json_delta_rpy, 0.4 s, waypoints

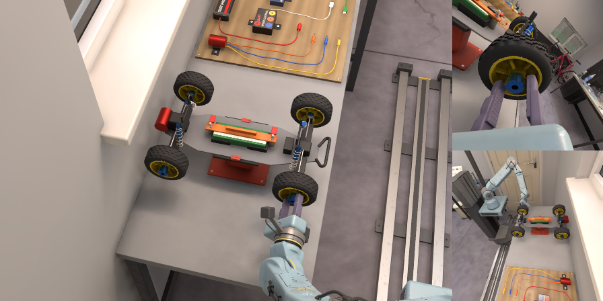R 475 -189 141, -1 -100 0, -62 1 78, 33. Base. Camera 473 459 1301, 14 -54 -83, -97 -23 -2

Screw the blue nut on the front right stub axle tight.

{"arm": {"position": {"x": 4.5, "y": 0.6, "z": -2.0}, "rotation": {"roll": 0.1, "pitch": 8.4, "yaw": 0.1}, "grip": 0.23}, "base": {"forward": 0.0, "left": 0.1, "turn_left": 0.0}}
